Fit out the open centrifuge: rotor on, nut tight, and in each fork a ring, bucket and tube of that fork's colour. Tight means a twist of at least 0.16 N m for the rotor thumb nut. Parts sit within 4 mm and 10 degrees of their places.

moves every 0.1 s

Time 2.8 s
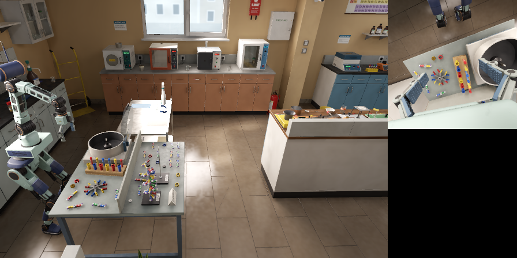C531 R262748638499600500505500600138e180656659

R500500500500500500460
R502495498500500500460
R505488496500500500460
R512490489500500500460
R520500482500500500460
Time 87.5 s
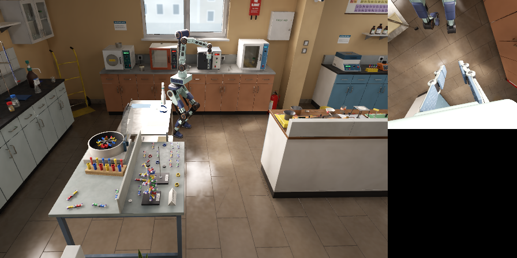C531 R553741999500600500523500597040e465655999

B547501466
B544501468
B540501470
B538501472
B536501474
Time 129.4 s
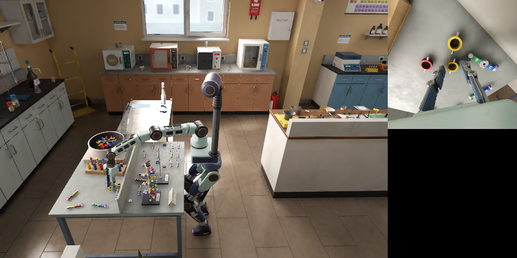C531 R344833592489598485581500441046e429736633

R500481501
R502467508501499500500
R507457519501498499500
R513452529501497499500e511444511
R517451536502496498500e515444516
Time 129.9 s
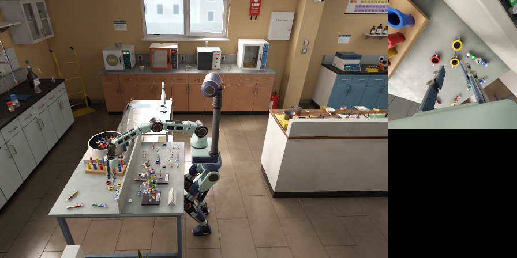C531 R346815599489598486582500443046e432717636

R521454539502496498500e517447519
R524459541502496498500e519451522
R529464544503495498500
R533472544503495498500
R539481544503495498500
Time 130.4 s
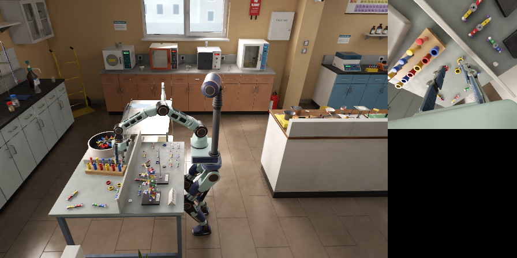C531 R361794621492599489587501450046e444689648

R544490543503495497500
R546499541503495497500
R548507541503495498500
R548512541504495498500
R546515540504495498500
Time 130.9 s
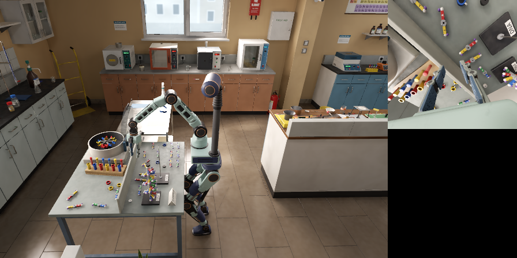C531 R386794644496600493591501458046e460673658

R545519539503495497500
R544523538503495498500
R543527537503495498500
R542530535503496498500
R540535534503496498500
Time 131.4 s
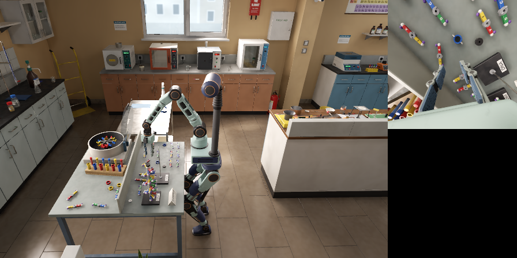C531 R410807664499600497594500466046e466668666

R535538529502497499500
R528538522502497499500
R517534513
R507523505
R501510502
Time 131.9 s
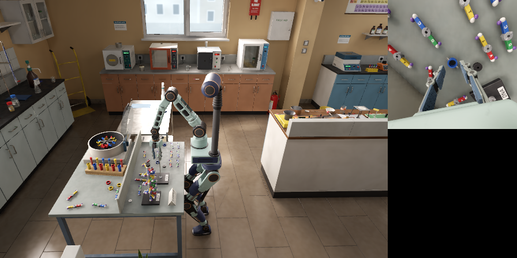C531 R422825674500600499596500471046e458674671

hold
hold
hold
R500508499
R500517498
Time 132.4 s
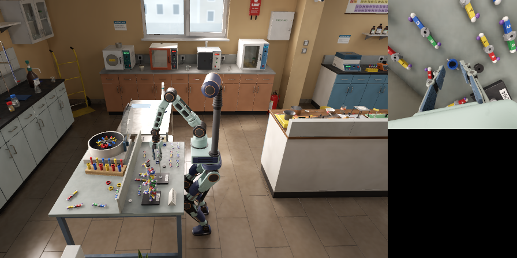C531 R423828674500600500596500470046e456675671

R500519498
R500514499
R500507500
hold
hold
R500500500500500500483
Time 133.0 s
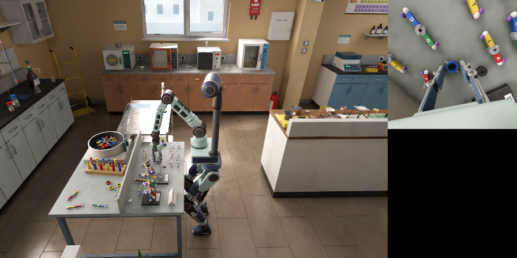C531 R422832673500600500596500471046e451680671

hold
hold
hold
R500500500500500500493
hold
